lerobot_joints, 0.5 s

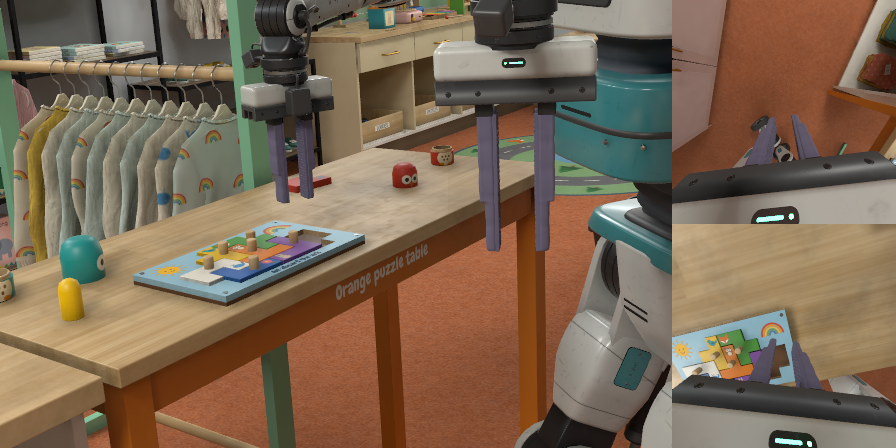R joints 84 58 -92 104 -95 84 -60, 452 -289 70, 0 0 -100, -96 -28 0, 29. L joints 127 77 -121 119 -80 91 105, 370 362 173, 0 0 -100, 91 -42 0, 29. Torso joints 355. Camera 692 1131 430, -20 -94 -28, -97 23 -7
{"right_j1.pos": 84.3, "right_j2.pos": 57.6, "right_j3.pos": -92.0, "right_j4.pos": 104.2, "right_j5.pos": -94.8, "right_j6.pos": 84.1, "right_j7.pos": -59.7, "right_grip.pos": 23, "left_j1.pos": 127.1, "left_j2.pos": 76.7, "left_j3.pos": -121.1, "left_j4.pos": 118.6, "left_j5.pos": -80.3, "left_j6.pos": 90.7, "left_j7.pos": 105.1, "left_grip.pos": 23, "t1.pos": 355.2}

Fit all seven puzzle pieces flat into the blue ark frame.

{"right_j1.pos": 82.1, "right_j2.pos": 77.1, "right_j3.pos": -90.1, "right_j4.pos": 102.6, "right_j5.pos": -93.5, "right_j6.pos": 82.5, "right_j7.pos": -76.9, "right_grip.pos": 23, "left_j1.pos": 127.2, "left_j2.pos": 76.7, "left_j3.pos": -121.1, "left_j4.pos": 118.6, "left_j5.pos": -80.4, "left_j6.pos": 90.8, "left_j7.pos": 105.1, "left_grip.pos": 23, "t1.pos": 355.1}
